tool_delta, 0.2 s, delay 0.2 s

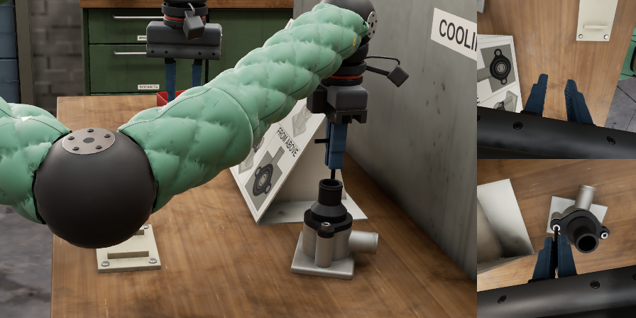R 158 401 1109, 0 100 0, 22 0 -97, 6. L -74 341 1186, 0 100 0, -100 0 1, 26. Base. Camera 543, 1 34 94, 100 -4 0

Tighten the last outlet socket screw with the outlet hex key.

R499500505500500506494 L500500500 B500500500
